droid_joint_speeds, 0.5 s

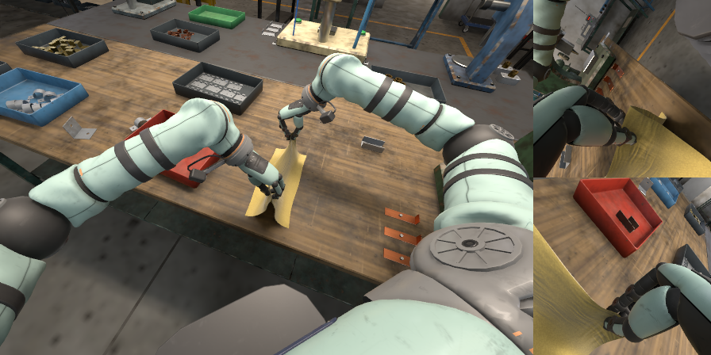R joints 45 73 -29 105 109 -81 13, 497 -297 96, -8 -8 -99, 70 71 -11, 0, tips 13 28 104, 18 40 105, 3 38 105. L joints 79 13 -59 86 125 -83 -33, 350 -162 96, 0 -17 -99, 69 71 -12, 1, tips 12 -38 105, 17 -56 104, 3 -47 107. Torso joints 239. Camera 132 -36 495, 52 -29 -81, -42 -91 5

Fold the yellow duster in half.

[0.12, 0.21, 0.00, 0.07, 0.24, -0.18, 0.17, 1.00, 0.000, 0.000, 0.000, 0.000, 0.000, 0.000, 0.000, 0.000, 0.000, 0.11, -0.03, 0.09, 0.01, 0.16, -0.03, 0.05, 1.00, 0.000, 0.000, 0.000, 0.000, 0.000, 0.000, 0.000, 0.000, 0.000, 0.000]
